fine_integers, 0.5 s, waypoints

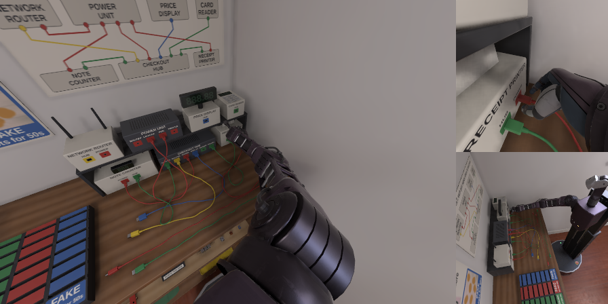R 483 -647 51, 54 -22 -81, -39 -92 -1, 16, tips 12 20 104, 12 60 105, 5 38 54, -8 35 48, -18 33 44. Base. Head -52 45. Camera 102 -68 623, 43 -56 -71, -79 -61 0
48343,-64750,5142,28293,-5748,9214,1602,1196,2028,10388,1214,6013,10509,538,3767,5438,-827,3477,4848,-1784,3338,4434,0,0,0,-9084,7844

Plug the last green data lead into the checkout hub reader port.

41158,-62255,10046,28581,-4335,8678,1623,1262,1943,10469,1231,5969,10572,539,3635,6184,-825,3439,5469,-1724,3245,4974,-2,1,-4,-9062,7845
